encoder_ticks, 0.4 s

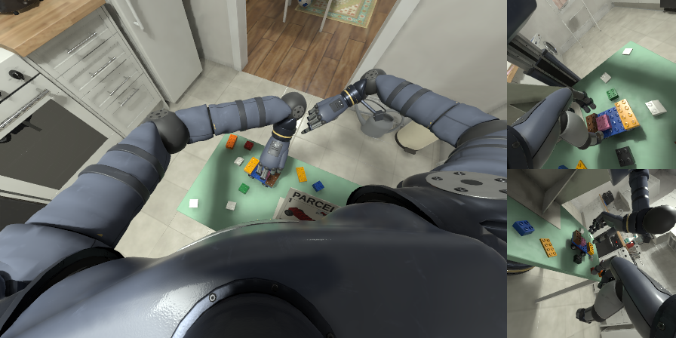R joints 40 66 -56 83 128 -76 -120, 448 -321 112, 18 33 -93, -40 89 23, 52, tips 15 1 124, 15 92 125, 6 44 74, -10 40 66, -21 39 60. L joints 67 -14 -93 72 94 -108 -127, 328 -109 112, 4 -2 -100, 79 -61 4, 46, tips 15 -16 125, 24 -77 125, 7 -78 125, -10 -40 66, -21 -39 60. Torso joints 708. Base. Head -13 67. Camera 106 -13 655, 38 -8 -92, -22 -98 0
2502,2801,1407,2989,3508,1186,679,52,15,1,124,15,92,125,6,44,74,-10,40,66,-21,39,60,2805,1892,991,2863,3121,820,602,46,15,-16,125,24,-77,125,7,-78,125,-10,-40,66,-21,-39,60,708,0,0,2048,1906,2814

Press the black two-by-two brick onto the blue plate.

2502,2802,1407,2991,3508,1186,681,52,15,1,124,15,92,125,7,44,75,-10,40,65,-21,39,60,2839,1963,1042,2956,3158,918,755,46,15,-16,125,24,-77,125,7,-78,125,-10,-40,66,-21,-39,60,707,0,0,2048,1906,2814
